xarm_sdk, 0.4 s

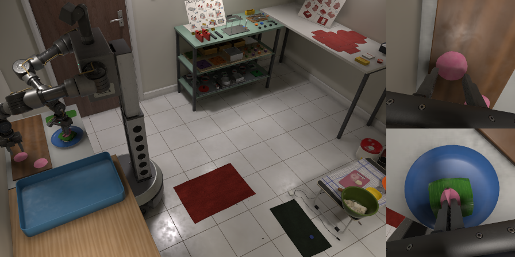R 314 28 46, 0 0 -100, 77 -64 0, 3. L 597 98 66, 0 0 -100, -100 -2 0, 47. Base. Camera 184 1646 1376, -31 -67 -67, -91 42 1
right.set_servo_cartesian([313.6, 27.9, 45.9, 180.0, 0.0, 50.1])
right.set_gripper_position(26)
left.set_servo_cartesian([597.1, 98.3, 66.4, 179.9, -0.2, -88.6])
left.set_gripper_position(366)
base.move(0.0, 0.0, 0.0)

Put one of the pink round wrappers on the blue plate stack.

right.set_servo_cartesian([313.8, 27.9, 37.7, 180.2, 0.0, 50.2])
right.set_gripper_position(142)
left.set_servo_cartesian([597.2, 98.3, 66.1, 179.9, -0.2, -88.6])
